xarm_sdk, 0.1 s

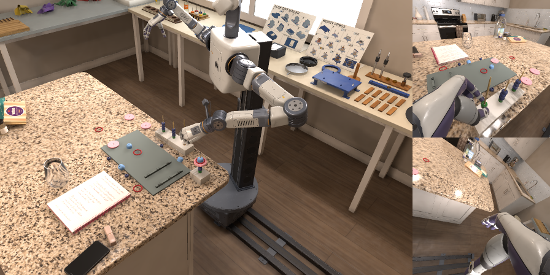R 338 -526 261, 0 0 -100, 100 0 0, 96, tips 15 -12 123, 21 106 124, 4 106 125, -13 107 122, -28 104 102. L 385 299 97, 11 -63 -77, -98 -18 0, 5, tips 15 -32 125, 16 -59 126, 7 -44 66, -10 -41 59, -22 -41 54. Base. Camera 717 1505 1072, -27 -74 -62, -95 32 3
right.set_servo_cartesian([337.9, -525.5, 261.4, 179.9, 0.0, 90.0])
right.set_gripper_position(850)
right.move_thumb(14.9, -12.0, 123.1)
right.move_index(21.1, 105.6, 124.2)
right.move_middle(3.9, 106.3, 125.3)
right.move_ring(-12.5, 106.7, 121.6)
right.move_little(-28.1, 104.4, 102.2)
left.set_servo_cartesian([385.2, 299.3, 97.1, 179.6, -39.8, -79.5])
left.set_gripper_position(40)
left.move_thumb(15.1, -31.9, 124.6)
left.move_index(15.7, -58.6, 125.7)
left.move_middle(6.8, -44.3, 66.1)
left.move_ring(-10.3, -41.1, 59.1)
left.move_little(-21.7, -40.6, 53.9)
base.move(0.0, 0.0, 0.0)

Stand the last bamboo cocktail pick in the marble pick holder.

right.set_servo_cartesian([338.4, -525.4, 260.9, 180.0, 0.0, 90.0])
left.set_servo_cartesian([383.7, 297.5, 83.3, 179.7, -41.1, -79.6])
left.set_gripper_position(0)
left.move_thumb(15.6, -37.8, 123.1)
left.move_index(16.7, -52.4, 123.8)
left.move_middle(6.7, -44.2, 65.9)
left.move_ring(-10.5, -41.3, 58.8)
left.move_little(-21.3, -40.6, 53.9)
base.move(-0.1, 0.1, 0.0)
